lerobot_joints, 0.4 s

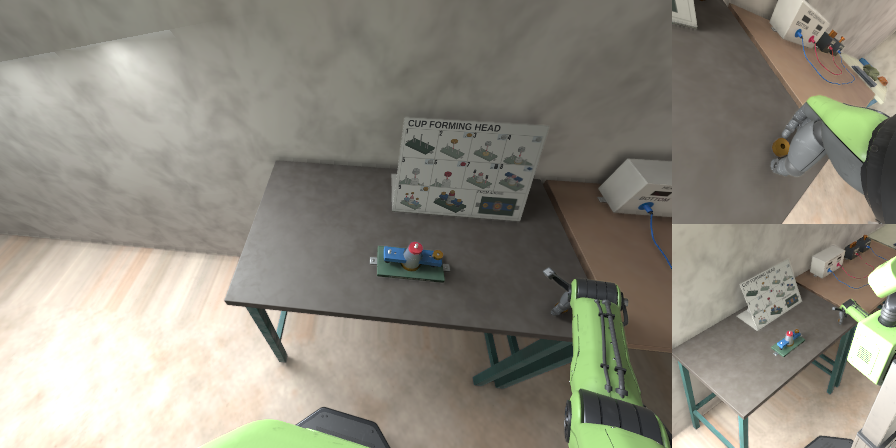R joints 26 27 50 -50 43, 567 -487 15, 0 0 -100, 65 -76 0, 24, tips 15 20 124, 15 74 126, 6 43 74, -10 40 66. Torso joints 803. Base. Camera 123 18 752, 60 15 -78, 25 -97 0
{"j1.pos": 25.9, "j2.pos": 27.1, "j3.pos": 50.2, "j4.pos": -49.9, "j5.pos": 43.2, "grip.pos": 25, "thumb_x.pos": 14.7, "thumb_y.pos": 19.7, "thumb_z.pos": 124.2, "index_x.pos": 15.0, "index_y.pos": 74.1, "index_z.pos": 125.5, "middle_x.pos": 6.4, "middle_y.pos": 43.5, "middle_z.pos": 74.1, "ring_x.pos": -9.8, "ring_y.pos": 40.3, "ring_z.pos": 65.7, "t1.pos": 803.3, "forward.pos": 0.0, "left.pos": 0.0, "turn_left.pos": 0.0}

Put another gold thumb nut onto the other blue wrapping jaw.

{"j1.pos": 25.8, "j2.pos": 27.1, "j3.pos": 50.3, "j4.pos": -49.9, "j5.pos": 43.1, "grip.pos": 17, "thumb_x.pos": 14.7, "thumb_y.pos": 24.7, "thumb_z.pos": 124.2, "index_x.pos": 15.0, "index_y.pos": 68.1, "index_z.pos": 125.5, "middle_x.pos": 6.3, "middle_y.pos": 43.6, "middle_z.pos": 74.1, "ring_x.pos": -9.8, "ring_y.pos": 40.5, "ring_z.pos": 65.5, "t1.pos": 803.3, "forward.pos": -0.2, "left.pos": 0.0, "turn_left.pos": 0.0}
